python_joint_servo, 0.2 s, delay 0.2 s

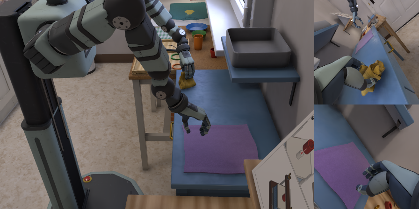R joints 126 23 17 122 18 32 -16, 481 -200 895, 1 -1 -100, 100 5 1, 30, tips 12 18 104, 18 61 105, 3 61 106, -11 61 102. L joints 100 50 20 80 -20 -37 -104, 480 291 822, 5 -19 -98, -31 93 -19, 14, tips 14 -22 105, 17 -49 106, 4 -48 105, -11 -43 103. Torso joints 766. Base. Camera 408 -991 1537, -5 83 -56, 100 2 -6
right.servo_j([2.194, 0.396, 0.297, 2.126, 0.306, 0.552, -0.282])
right.gripper.move(0.030)
right.move_thumb(0.012, 0.018, 0.104)
right.move_index(0.018, 0.061, 0.105)
right.move_middle(0.003, 0.061, 0.106)
right.move_ring(-0.011, 0.061, 0.102)
left.servo_j([1.741, 0.876, 0.346, 1.400, -0.352, -0.650, -1.810])
left.gripper.move(0.014)
left.move_thumb(0.014, -0.022, 0.105)
left.move_index(0.017, -0.049, 0.106)
left.move_middle(0.004, -0.048, 0.105)
left.move_ring(-0.011, -0.043, 0.103)
torso.move(0.766)
base.move(0.000, 0.000, 0.000)

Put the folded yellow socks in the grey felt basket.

right.servo_j([2.194, 0.396, 0.296, 2.126, 0.306, 0.552, -0.282])
right.move_ring(-0.011, 0.060, 0.102)
left.servo_j([2.083, 0.898, 0.228, 1.687, -0.210, -0.508, -1.739])
left.gripper.move(0.000)
left.move_thumb(0.015, -0.042, 0.099)
left.move_index(0.017, -0.035, 0.101)
left.move_middle(0.004, -0.041, 0.103)
left.move_ring(-0.011, -0.040, 0.102)
